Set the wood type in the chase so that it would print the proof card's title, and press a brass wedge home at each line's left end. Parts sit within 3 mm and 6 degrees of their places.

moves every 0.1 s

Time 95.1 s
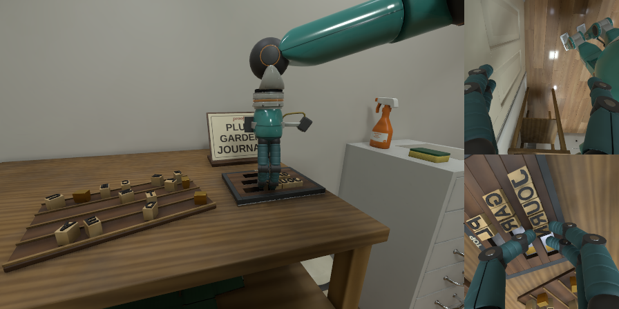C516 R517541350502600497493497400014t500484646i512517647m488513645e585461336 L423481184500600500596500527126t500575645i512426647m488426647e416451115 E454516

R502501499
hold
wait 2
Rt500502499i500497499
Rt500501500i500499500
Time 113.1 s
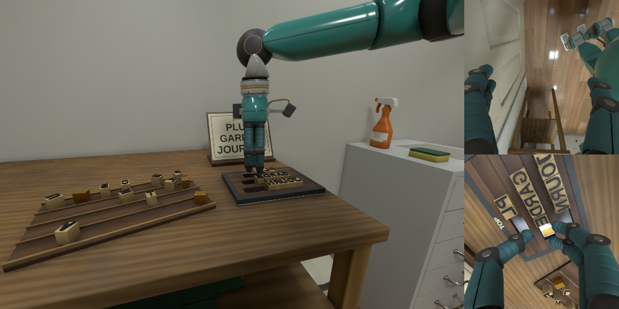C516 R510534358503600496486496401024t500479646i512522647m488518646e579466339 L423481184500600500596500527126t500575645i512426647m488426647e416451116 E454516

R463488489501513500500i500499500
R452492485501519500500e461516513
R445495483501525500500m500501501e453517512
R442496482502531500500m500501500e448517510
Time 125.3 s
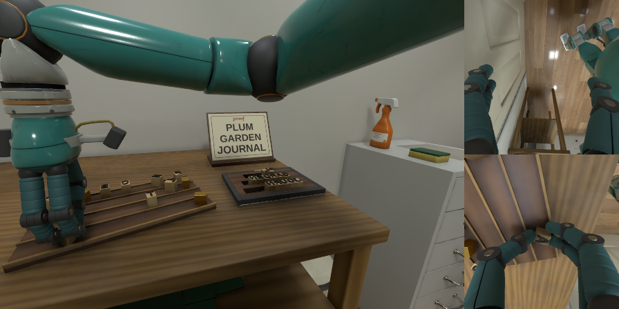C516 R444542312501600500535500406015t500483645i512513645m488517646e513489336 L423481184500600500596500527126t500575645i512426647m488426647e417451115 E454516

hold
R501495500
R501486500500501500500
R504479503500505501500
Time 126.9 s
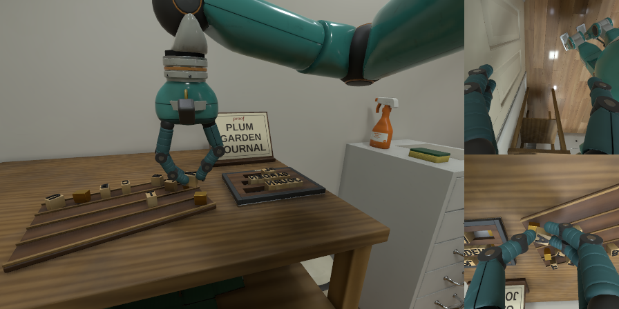C516 R483530332497599511401499486014t500484645i512511645m488517647e556482345 L423481184500600500596500527126t500575645i512426647m488426647e417451115 E454516

R534501517501551507500
R539501520501550508500
R544502523501549508500e553470486
R543504522500541507500
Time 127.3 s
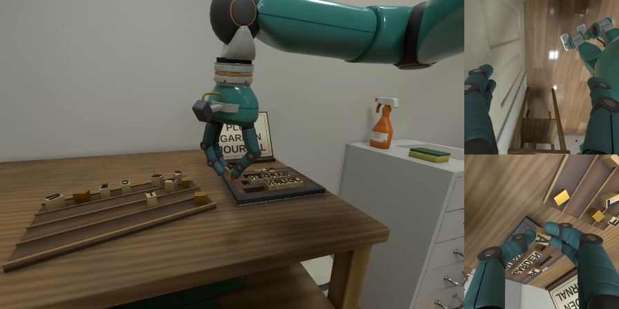C516 R500531341496599516419487558014t500484645i512511645m488517647e576474341 L423481184500600500596500527126t500575645i512426647m488426647e417451115 E454516

R537506518500530506500
R526510513500520504500
R514514507500511502500
R505513504500505501500
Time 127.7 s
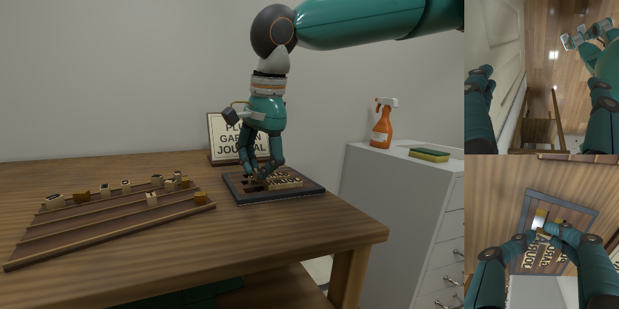C516 R512535347495598518444483581014t500484645i512511645m488517647e588464335 L423481184500600500596500527126t500575645i512426647m488426647e416451115 E454516

hold
R500501500
hold
hold
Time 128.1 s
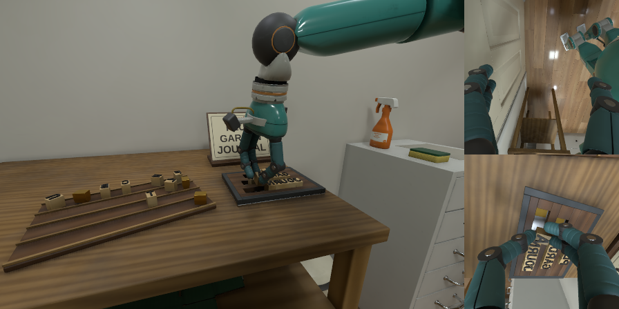C516 R512537347495598518445483582014t500484645i512511645m488517647e588464335 L423481184500600500596500527126t500575645i512426647m488426647e416451116 E454516

R501504498502498500500
R502508497503497500500
R501508497
R500506498500499500500
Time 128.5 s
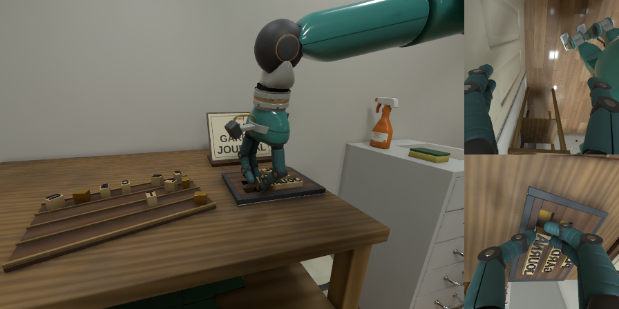C516 R513540346495598520443480580014t500484645i512511645m488517647e588465335 L423481184500600500596500527126t500575645i512426647m488426647e416451116 E454516

R500503499
R501501498
R501501499496500499500m500494498
R501502502492500498500
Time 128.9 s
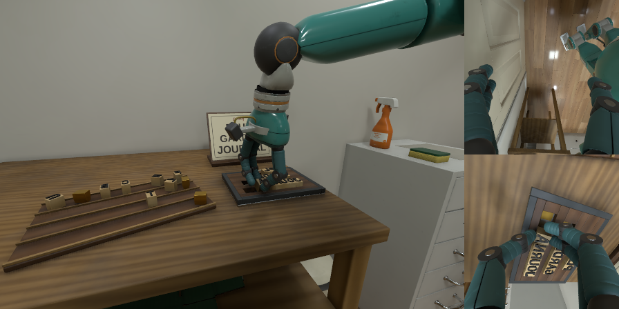C516 R513540346496599516442484580013t500484645i512511645m488518647e588465335 L423481184500600500596500527126t500575645i512426647m488426647e416451116 E454516

R501502503490500498500
R502501503491500498500
R503501503493500498500
R503501503494500498500
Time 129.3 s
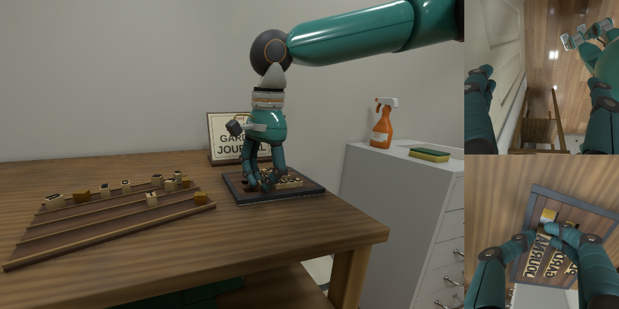C516 R514541347499600504442496581013t500484645i512511645m488518647e587467335 L423481184500600500596500527126t500575645i512426647m488426647e416451115 E454516

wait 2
R500500500500500500500
hold
Rt500502499m500495498
Rt500501500m500498500
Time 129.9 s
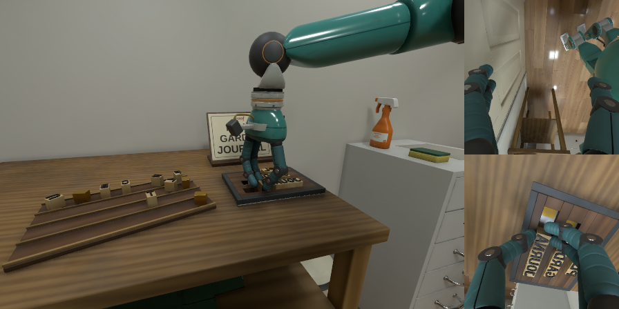C516 R514541347499600502442498581013t500484645i512511645m488517647e587468336 L423481184500600500596500527126t500575645i512426647m488426647e416451115 E454516

R500499499t500499500i500501500m500501500
Rt500498500i500503500m500502500
R500498500t500496500i500504500m500503500
R499491500t500496500i500504500m500504500
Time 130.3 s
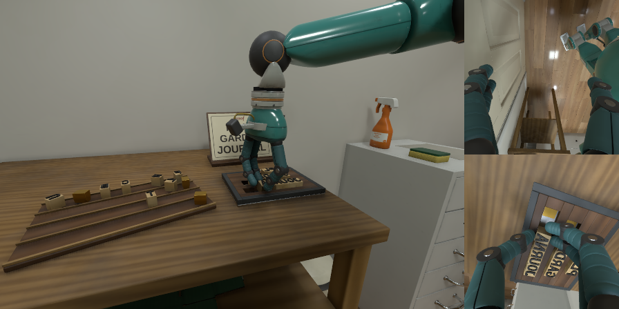C516 R514541347499600502442498581018t500482645i512514645m488519647e587467336 L423481184500600500596500527126t500575645i512426647m488426647e416451115 E454516

R497483500500498500500i500505501m500502500
R490480500500495500500t500498500i500505501
R481481501500491500500i500504501
R468486502499483499500i500503501
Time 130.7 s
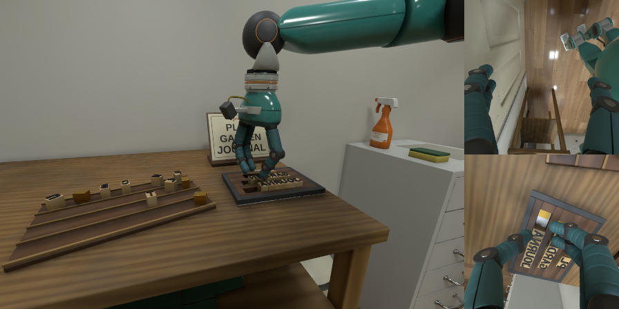C516 R510533347499600502436498577025t500478646i512519646m488522647e584468337 L423481184500600500596500527126t500575645i512426647m488426647e416451116 E454516

R456492502499474499500
R448495502500464499500
R445496502501458499500i500501500
R444497502500459499500
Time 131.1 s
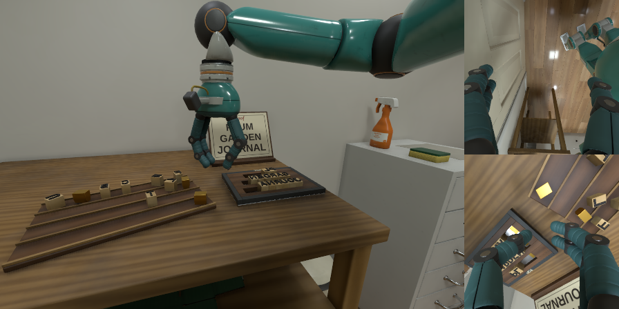C516 R488530348500600500407500536026t500478646i512520647m488522647e562481344 L423481184499600500596501527126t500575645i512426647m488426647e416451115 E454516

R446499502500463499500
R455503501500473500500
R467507501500484500500
R480511501500492501500
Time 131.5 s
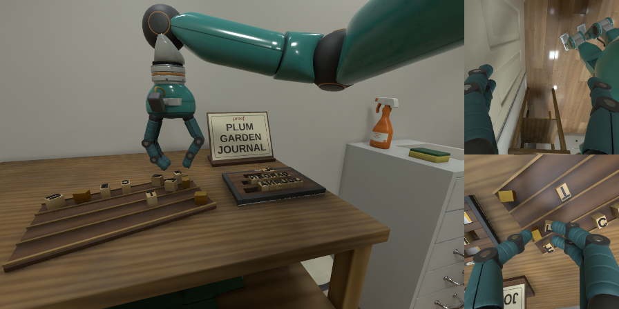C516 R469531349501600499400501495026t500478646i512521647m488522647e542485345 L423481184500600500596501527126t500575645i512426647m488426647e417451116 E454516

R490514501501496501500
R497510500
R500504500
R500501500500500500500
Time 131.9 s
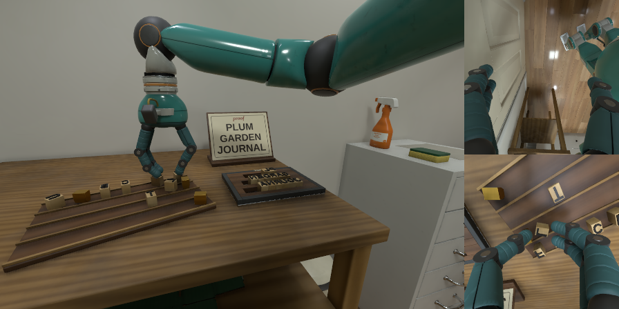C516 R466535349500600500400500492026t500478646i512521647m488522647e539487344 L423481184500600500596500527126t500575645i512426647m488426647e416451115 E454516

R500500500
R500500500
R500504499
R500509499501500501500
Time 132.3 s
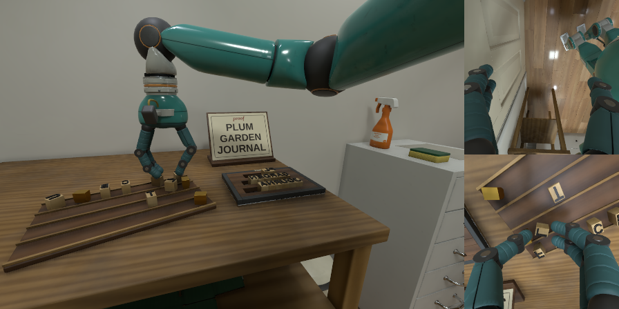C516 R466536349500600500400500492026t500478646i512521647m488522647e539487344 L423481184500600500596500527126t500575645i512426647m488426647e416451115 E454516

R499512499
R500511499
R500510500
R500508500
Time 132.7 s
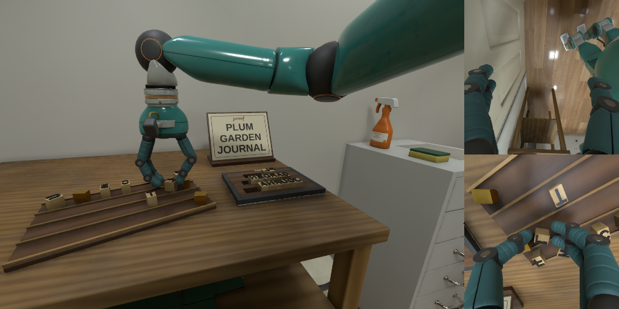C516 R466540348500600501400500492026t500478646i512521647m488522647e540489344 L423481184500600500596500527126t500575645i512426647m488426647e416451115 E454516

hold
hold
hold
Rt500505500i500495500m500494500
hold
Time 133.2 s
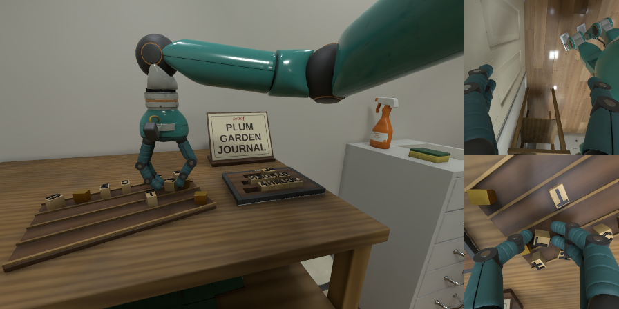C516 R466541348500600501400500492024t500479646i512520647m488521647e540490344 L423481184500600500596500527126t500575645i512426647m488426647e416451115 E454516

Rt500505500i500495500m500494500
Rt500502499i500498499m500497499
Rt500504498i500498499m500496498
hold
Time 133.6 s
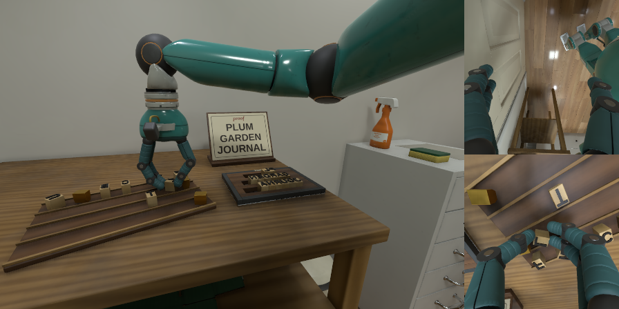C516 R466541348500600501400500492016t500483645i512515646m488517647e540490344 L423481184500600500596500527126t500575645i512426647m488426647e416451115 E454516

Rt500505499i500498500m500496499
Rt500504499m500495499
R500496500
R501487500m500494498
